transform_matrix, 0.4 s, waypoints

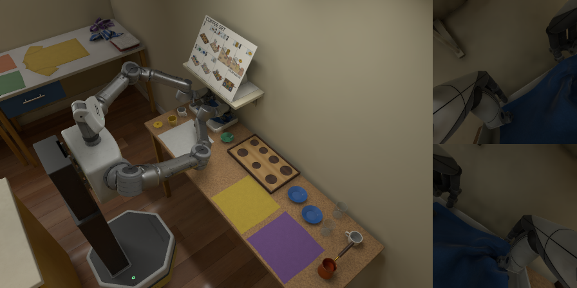R 860 70 35, 41 3 -91, 91 -1 41, 13, tips 15 30 134, 16 71 135, 7 47 80, -11 43 71. L 869 243 35, 48 -8 -87, -87 4 -49, 13, tips 15 -30 135, 16 -71 136, 7 -47 77, -11 -44 71. Base. Camera -70 -1057 1360, 40 54 -74, 79 -61 -1
right matrix: -0.007 0.912 0.411 0.860 0.999 -0.007 0.032 0.070 0.032 0.411 -0.911 0.035; gripper: 0.013; thumb: 0.015 0.030 0.134; index: 0.016 0.071 0.135; middle: 0.007 0.047 0.080; ring: -0.011 0.043 0.071
left matrix: -0.074 -0.872 0.484 0.869 -0.996 0.039 -0.083 0.243 0.054 -0.488 -0.871 0.035; gripper: 0.013; thumb: 0.015 -0.030 0.135; index: 0.016 -0.071 0.136; middle: 0.007 -0.047 0.077; ring: -0.011 -0.044 0.071
base: 0.000 0.000 0.000

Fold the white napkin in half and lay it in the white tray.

right matrix: -0.007 0.912 0.411 0.863 0.999 -0.007 0.032 0.071 0.032 0.411 -0.911 0.037; index: 0.016 0.072 0.135
left matrix: -0.074 -0.879 0.472 0.870 -0.995 0.036 -0.089 0.242 0.061 -0.476 -0.877 0.037; index: 0.016 -0.072 0.136; middle: 0.007 -0.047 0.080
base: -0.001 0.000 0.000
